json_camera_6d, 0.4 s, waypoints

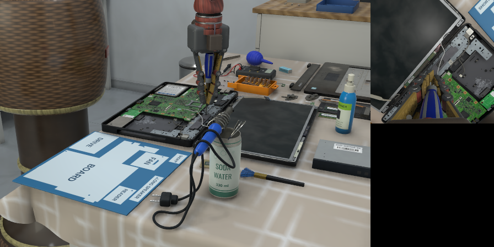R 54 -69 1158, -1 92 39, -93 13 -33, 11. Base. Camera 457, 1 -92 -39
{"arm": {"position": [0.054, -0.069, 1.158], "rotation": [0.355, 0.368, -0.859, -0.935, 0.131, -0.330], "gripper": 0.011}, "base": [0.000, 0.000, 0.000]}

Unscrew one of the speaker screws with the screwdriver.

{"arm": {"position": [0.052, -0.070, 1.159], "rotation": [-0.547, 0.324, -0.772, -0.837, -0.222, 0.500], "gripper": 0.001}, "base": [0.000, 0.000, 0.000]}
